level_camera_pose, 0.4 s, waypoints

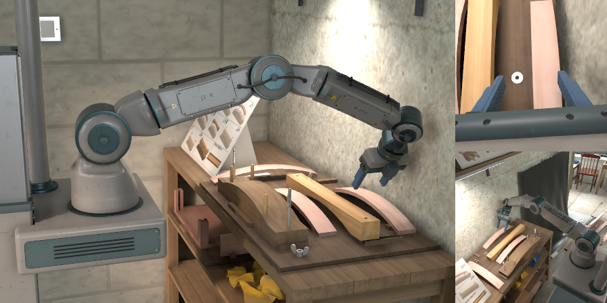R 378 493 1532, -20 82 54, 94 0 35, 74. Base. Camera 596, 0 26 97, 100 -1 0
R595623633480582554594500535074 B500500500

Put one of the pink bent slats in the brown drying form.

R595624640477568569595501531079
